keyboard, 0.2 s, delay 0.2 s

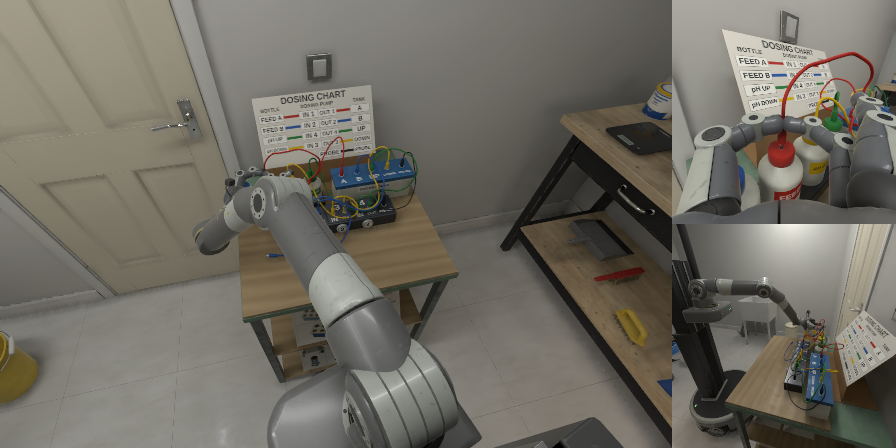R -232 716 815, 45 -11 89, 89 0 -45, 0, tips 0 -12 158, 30 95 177, 0 8 161, -30 95 176. Base. Head -28 50. Camera 1664, 0 77 64, 100 0 0

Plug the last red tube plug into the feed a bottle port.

> a1 f1 s1
